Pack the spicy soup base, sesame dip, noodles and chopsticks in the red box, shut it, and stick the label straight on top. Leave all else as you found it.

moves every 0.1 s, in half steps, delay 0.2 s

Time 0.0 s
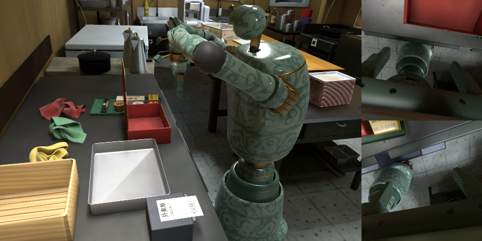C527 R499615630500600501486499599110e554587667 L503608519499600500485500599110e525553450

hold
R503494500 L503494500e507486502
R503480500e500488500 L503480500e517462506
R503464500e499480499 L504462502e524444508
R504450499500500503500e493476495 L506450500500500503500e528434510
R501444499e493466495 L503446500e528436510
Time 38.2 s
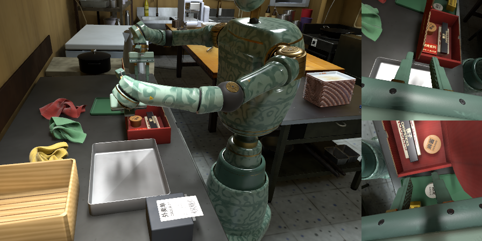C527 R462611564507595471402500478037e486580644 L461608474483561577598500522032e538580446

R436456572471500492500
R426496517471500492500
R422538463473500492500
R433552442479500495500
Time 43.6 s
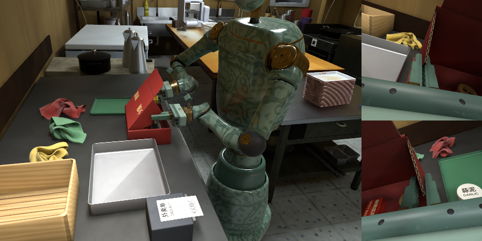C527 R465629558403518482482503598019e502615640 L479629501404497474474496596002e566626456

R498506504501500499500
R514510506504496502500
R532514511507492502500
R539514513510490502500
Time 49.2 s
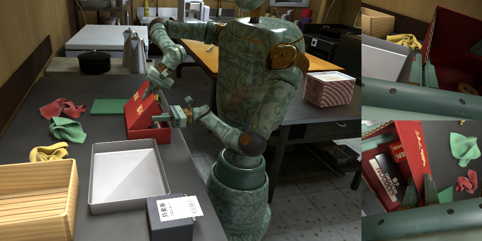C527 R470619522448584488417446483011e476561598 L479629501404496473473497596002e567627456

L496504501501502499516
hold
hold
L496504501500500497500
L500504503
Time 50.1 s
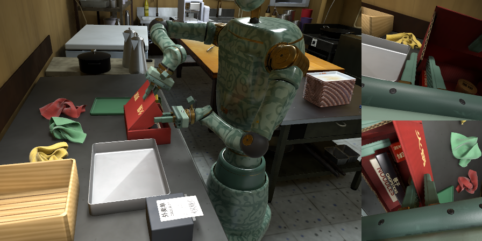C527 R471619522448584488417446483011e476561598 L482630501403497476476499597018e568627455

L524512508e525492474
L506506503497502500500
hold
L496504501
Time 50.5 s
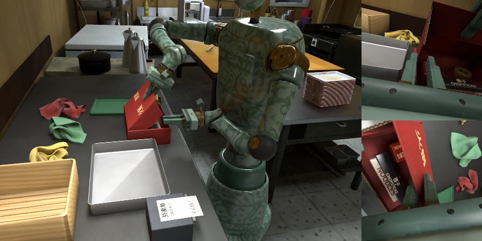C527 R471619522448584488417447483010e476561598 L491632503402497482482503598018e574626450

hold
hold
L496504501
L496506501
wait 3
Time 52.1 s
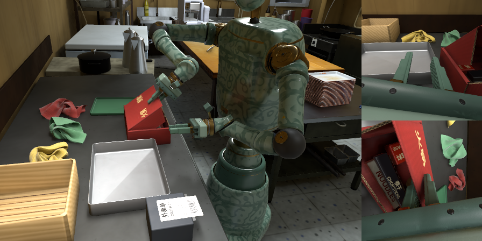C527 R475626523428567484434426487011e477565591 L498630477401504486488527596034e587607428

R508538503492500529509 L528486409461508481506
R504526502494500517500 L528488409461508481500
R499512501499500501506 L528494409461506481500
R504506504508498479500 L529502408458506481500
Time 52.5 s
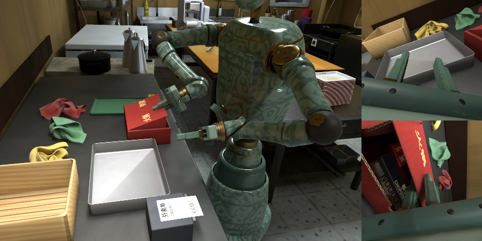C527 R479634524412544481457410492021e481573580 L505626456402515489499555583046e603586419

R511506509513496458509 L528510409460508480500
R518504511514496450500 L525514409461508481500
R521504511514498447511 L525518409461506481500
R522502509512500451500 L527522411461506481500
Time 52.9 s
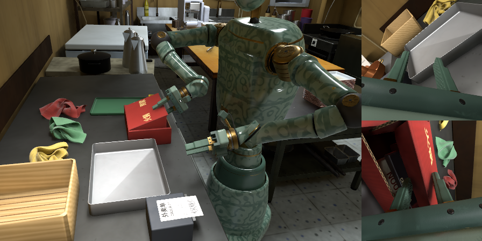C527 R481635525419556481445417488038e479571583 L513626436404526489513577563046e619573419

R521502508510500455510 L525520412461508481500
R521506508510500461500 L527520411461508481500
R520514507507500469504 L525520415461506481500
R515528505504500480500 L522518426467504484500
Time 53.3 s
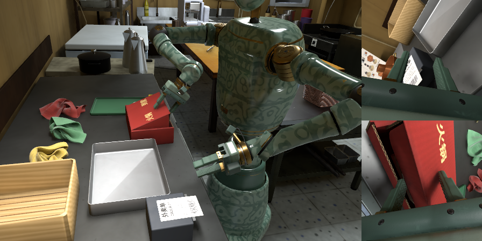C527 R487635527445583487420444481060e477568593 L520630415407535486528589537046e626568421

R510538505 L515514443472504487500
R507544505500500497500 L506508471485502492500
R503544503 L496502496494500497500
R500540503
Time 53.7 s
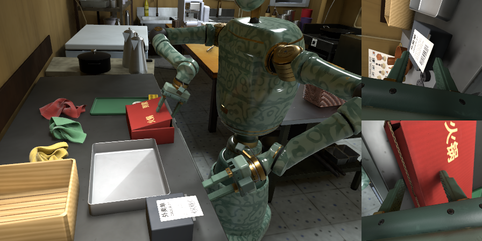C527 R491639527459590489412457479065e477571595 L526634397411541480539591512046e628566422

R499532501
R497520503
hold
R496512501
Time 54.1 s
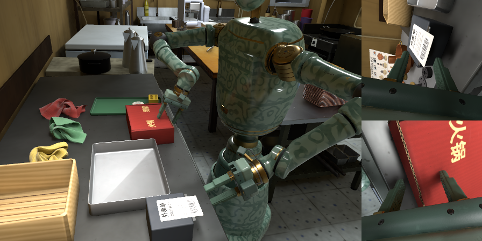C527 R492646528459590489412457479065e477576595 L527634396411542480541591509046e628566422

hold
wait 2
R497484503 L473508506
R494456505502500496496 L456516500500500497500
R468448513505500487500 L453518497
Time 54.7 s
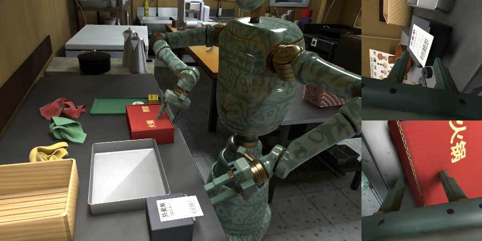C527 R492646528458590489412457479065e477576594 L527635396411542480540591510046e628566422

R444456524507500478494 L459514500499498499460
R423468535508498471500 L473508506499498499460
R413480539508498468466 L487500509500498500469
R412484537508498468500 L493498510
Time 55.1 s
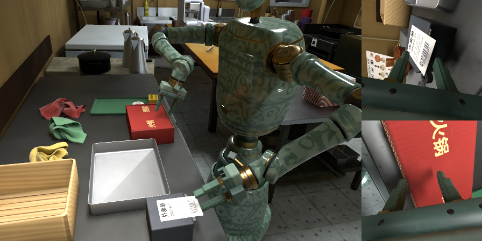C527 R486636530466594492409465478055e476569602 L519638394412542480541591510032e621571419

R416486536508498468475
R429488532507498472500
R445492526505498479500
R468496513503498489500
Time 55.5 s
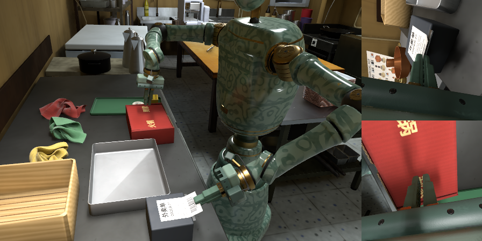C527 R468631539491600497404490475000e476568613 L518638394411542480541591509000e621571419

R489502502
hold
hold
hold
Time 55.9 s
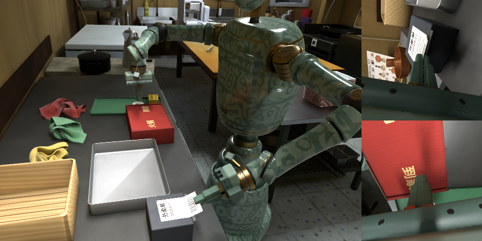C527 R461629542501600499403501474000e476568613 L518638394411542480541591509000e621571419

hold
hold
R499504501
hold
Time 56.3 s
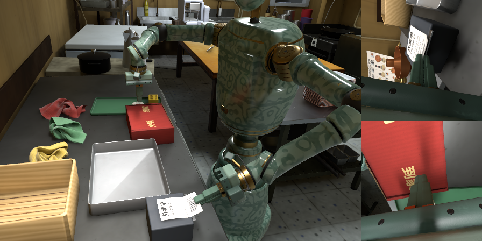C527 R461629542500600499403500474000e476568613 L518638394411542480541591510000e621571419

hold
hold
L494484511
L494462511501500499500
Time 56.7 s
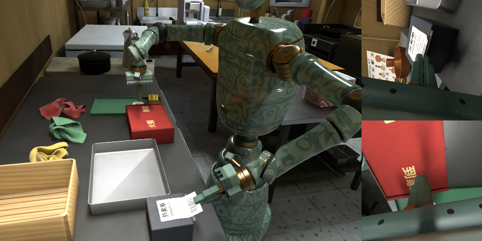C527 R462629542500600499403500474000e476568613 L518638394411542480541591509000e621571419

L497440514
L495428518500500500500
L493428528
L491432538499498499500
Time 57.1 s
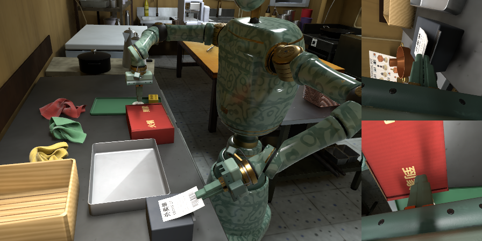C527 R462629542500600499403500474000e476568613 L519632393412542480541591510000e624568420

L482444560
L464470590500498497500
L451492607502498496500
L451500613503498494500
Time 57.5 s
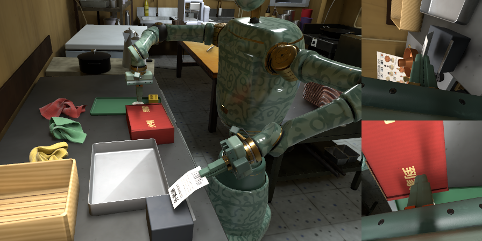C527 R462629542500600499403500474000e476568613 L520619401412543479542590509000e628559422

L454500613502500496500
L457502613502500496500
L457502613502498496500
L457504613502498496500
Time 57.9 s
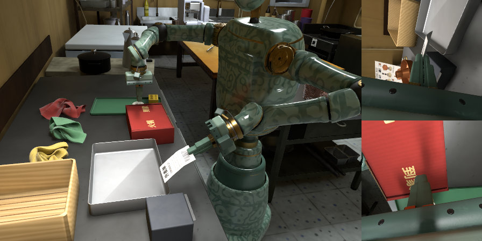C527 R462629542500600499403500474000e476568613 L512618425414546479545589510000e622568419

L457504613502498496500
L458506611502498496500
L458504614500498494500
L460504613500498494500e407582553
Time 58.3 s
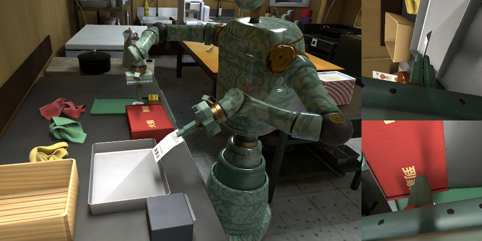C527 R462629542500600499403500474000e476568613 L504618450416549479548587512000e606594421

L460504613502500496500
L460504613502500496500
L461504614502498496500
L461504614502498496500
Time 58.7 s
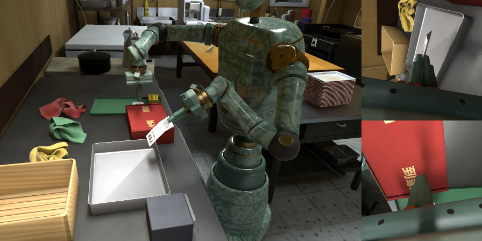C527 R462629542500600499403500474000e476568613 L496618474417552479550585513000e581615436

L460502613502500496500
L460502613502500496500e446522598
L461504614502500496500e452510596
L460504616499500496500e459502594
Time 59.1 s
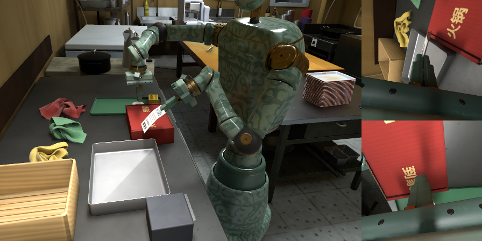C527 R462629542500600499403500474000e476568613 L488618499419555478553584514000e561627461

L464510603500500497500e470498577
L473524577e487498542
L484540547501500499500e502504509
L495550521
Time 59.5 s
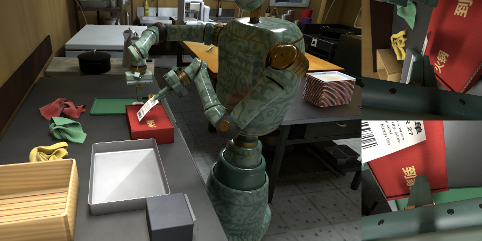C527 R462629542500600499403500474000e476568613 L480619523421557477555582515000e549626484

R498508489 L504554507
R500516465 L510552505
R504524445 L511546503
R504532434501500501500 L508542503
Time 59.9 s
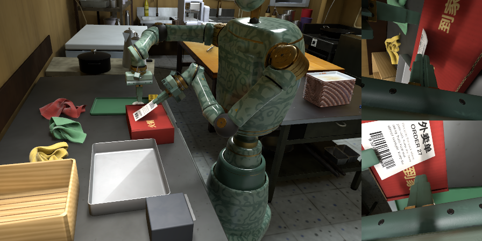C527 R462630541500600499403500474000e476568612 L479628530421558477556582515000e549627486

R502538443 L506534503
R503546468 L500520503
R499548490
R497538500
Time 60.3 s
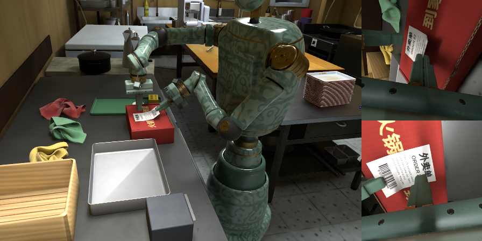C527 R463636528500600500403500474000e476572599 L482636530421557478556582515000e553629483

R497526500
hold
hold
L494504500
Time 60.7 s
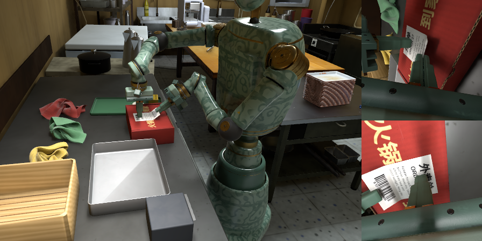C527 R463641527499600500403499474000e477576597 L482637530421558478556582515000e553629483

hold
hold
hold
L494504500500500500512
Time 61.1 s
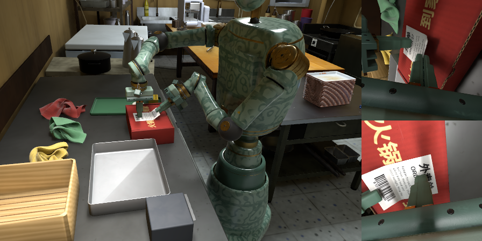C527 R463641527499600500403499474000e477576597 L482637530421558478556582515000e553629483

hold
hold
hold
L501504501502500496500
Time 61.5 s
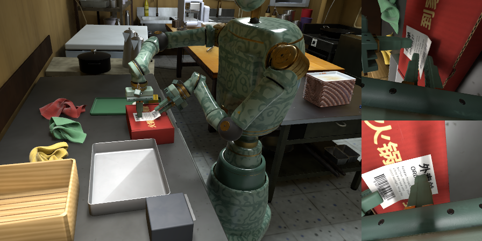C527 R463641527499600500403499474000e477576597 L482637530421558478556582515012e552629483

L514500506503500489500
L525498510505500482500
L528500510505500479500
R497514500 L524500500505500482500
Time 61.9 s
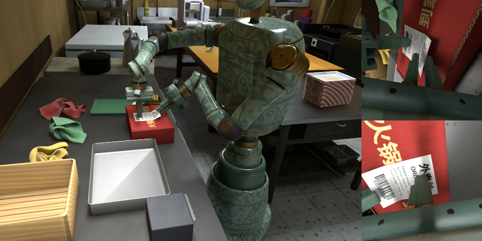C527 R463641527499600500403499474000e477576597 L484637531423561479558580516012e554630484

R497498500 L518500475
R507484502 L512498448
R536484510 L514492427e537510431
R554496518 L515486416e539504421
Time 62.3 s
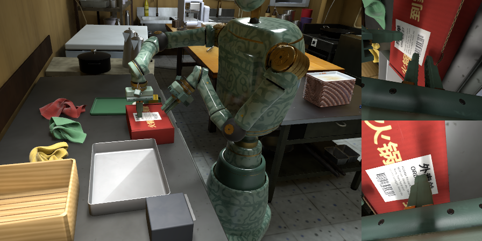C527 R463641527500600500403500474000e477575597 L490636529431570481567571519012e559634489

R535514514 L505480411e536498421
R507524505 L495476409e529490422
R497526500 L487472409e525484423
R497520500 L488470416e524482429
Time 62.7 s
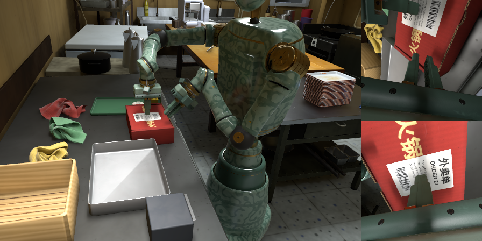C527 R472639529499600500403499474000e476573601 L493632511431570481567572518012e564634475

L490474433e524482437
L489484450
L491494476
hold
